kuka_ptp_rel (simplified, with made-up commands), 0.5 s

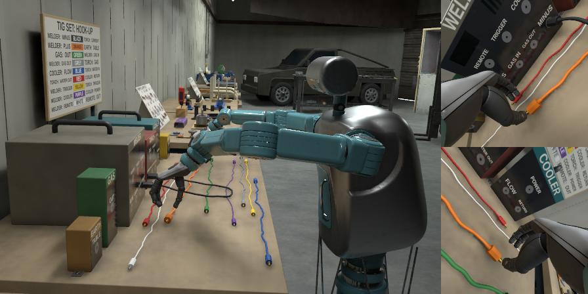R joints 95 71 -80 63 75 -47 -5, 626 -624 865, 7 -26 -96, 100 -4 8, 35, tips 15 22 124, 24 72 125, 6 72 125. L joints 116 21 -109 87 60 -67 70, 663 108 865, 5 16 -99, -100 5 -4, 35, tips 15 -22 124, 24 -72 126, 6 -72 125. Torso joints 173. Base. Camera 460 1386 1324, 3 -98 -21, -100 -4 3

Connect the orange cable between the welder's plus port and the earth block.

R: PTP_REL {A1 -5.11, A2 -0.59, A3 -1.06, A4 1.42, A5 -2.96, A6 5.25, A7 5.37}
R: GRIP(34.7)
L: PTP_REL {A1 -4.87, A2 -2.40, A3 -1.03, A4 -2.14, A5 -4.65, A6 1.40, A7 3.48}
L: GRIP(35.6)
